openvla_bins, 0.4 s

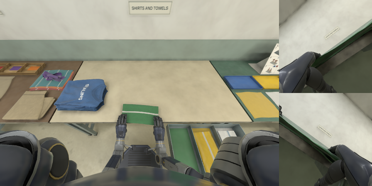R 123 238 748, -4 -45 89, -1 -89 -45, 94, tips 15 -7 124, 21 101 125, 4 101 125, -13 101 121, -27 100 105. L -114 224 758, 5 -44 90, -2 90 44, 95, tips 15 8 124, 21 -102 125, 5 -102 125, -13 -102 121, -28 -99 105. Base. Head 0 54. Camera 1520, 0 -58 -81

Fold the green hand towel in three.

127 132 125 128 128 128 246 128 128 128 129 128 129 127 128 128 128 128 128 128 128 128 127 143 118 128 128 128 248 128 128 128 128 129 128 128 128 128 128 128 128 128 128 128 128 128 128 128 128
